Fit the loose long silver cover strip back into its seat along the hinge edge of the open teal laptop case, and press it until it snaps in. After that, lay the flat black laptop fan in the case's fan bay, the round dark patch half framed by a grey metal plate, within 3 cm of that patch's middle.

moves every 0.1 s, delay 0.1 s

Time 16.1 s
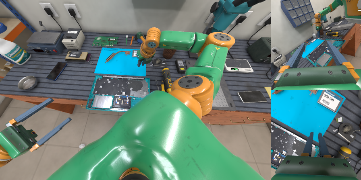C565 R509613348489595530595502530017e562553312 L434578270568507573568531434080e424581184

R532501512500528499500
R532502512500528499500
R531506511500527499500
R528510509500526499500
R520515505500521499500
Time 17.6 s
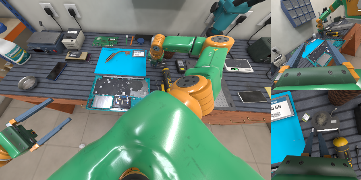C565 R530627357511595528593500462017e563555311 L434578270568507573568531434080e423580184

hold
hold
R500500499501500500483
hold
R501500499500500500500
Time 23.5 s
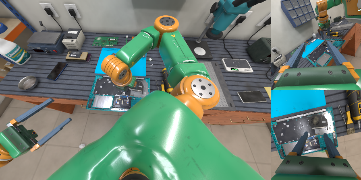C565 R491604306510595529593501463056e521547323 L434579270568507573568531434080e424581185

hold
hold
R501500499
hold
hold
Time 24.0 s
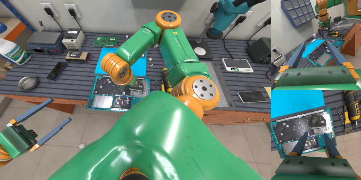C565 R492603305511595529593500462056e521545323 L434578270568507573568531434080e424581185

hold
hold
hold
hold
hold
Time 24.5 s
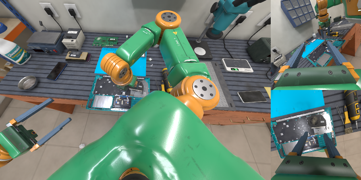C565 R492603305511595529593500462056e521545323 L434578270568507573568531434080e424581185

done
